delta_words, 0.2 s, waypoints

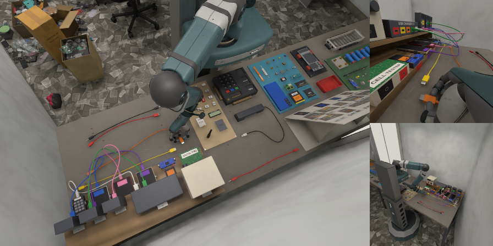R 9 891 266, 21 80 -56, -94 0 -35, 4, tips 17 32 106, 19 60 108, 6 43 68. Base. Camera 1690, 3 93 38, 100 -3 0

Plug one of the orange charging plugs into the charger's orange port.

R left 10 up 30 tipaway 0 close 4t501509496i501490495m500500497 B500500500
